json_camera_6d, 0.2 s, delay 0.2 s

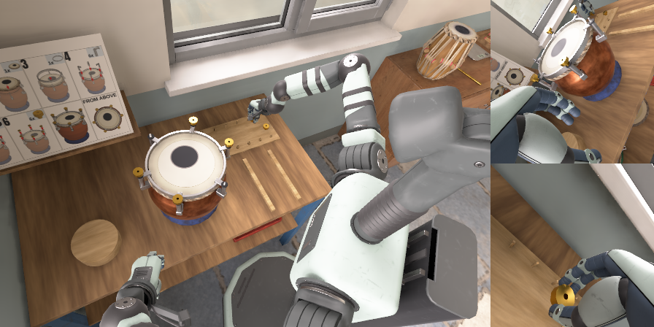R 33 -190 1210, -14 54 83, -34 -81 47, 20, tips 13 22 104, 21 54 105, 5 55 105, -8 35 48. L -192 252 635, -10 54 84, 9 84 -53, 43, tips 13 -12 105, 20 -67 105, 5 -67 105, -8 -34 55. Base. Camera 1012, 13 -54 -83
{"right": {"position": [0.033, -0.190, 1.210], "rotation": [-0.929, 0.219, -0.299, -0.344, -0.812, 0.472], "gripper": 0.020, "thumb": [0.013, 0.022, 0.104], "index": [0.021, 0.054, 0.105], "middle": [0.005, 0.055, 0.105], "ring": [-0.008, 0.035, 0.048]}, "left": {"position": [-0.192, 0.252, 0.635], "rotation": [0.991, -0.024, 0.133, 0.092, 0.841, -0.533], "gripper": 0.043, "thumb": [0.013, -0.012, 0.105], "index": [0.020, -0.067, 0.105], "middle": [0.005, -0.067, 0.105], "ring": [-0.008, -0.034, 0.055]}, "base": [0.000, 0.000, 0.000]}

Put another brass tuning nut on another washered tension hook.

{"right": {"position": [-0.021, -0.203, 1.101], "rotation": [-0.805, 0.430, -0.409, -0.577, -0.727, 0.372], "gripper": 0.005, "thumb": [0.013, 0.035, 0.101], "index": [0.019, 0.047, 0.103], "middle": [0.005, 0.050, 0.103], "ring": [-0.008, 0.036, 0.047]}, "left": {"position": [-0.193, 0.253, 0.634], "rotation": [0.991, -0.025, 0.132, 0.092, 0.842, -0.531], "gripper": 0.043, "thumb": [0.013, -0.012, 0.105], "index": [0.020, -0.068, 0.105], "middle": [0.005, -0.068, 0.105], "ring": [-0.008, -0.033, 0.055]}, "base": [0.000, 0.000, 0.000]}
